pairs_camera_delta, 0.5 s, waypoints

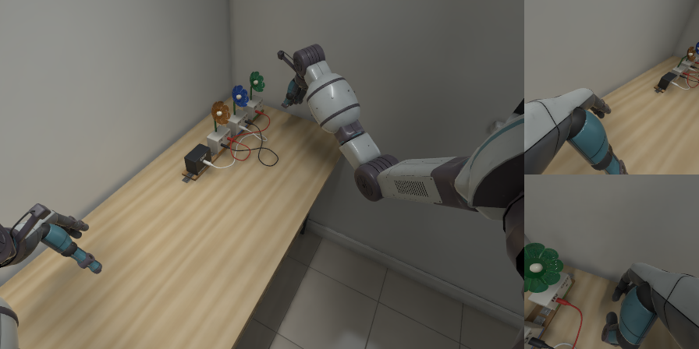R 105 -273 1210, -41 71 57, 50 -35 79, 12, tips 24 35 133, 26 81 135, 9 54 93. L -396 162 677, 42 53 74, 62 43 -66, 119, tips 22 14 152, 30 -130 154, 6 -130 154. Base. Camera 795, 4 -69 -72

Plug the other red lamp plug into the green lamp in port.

done
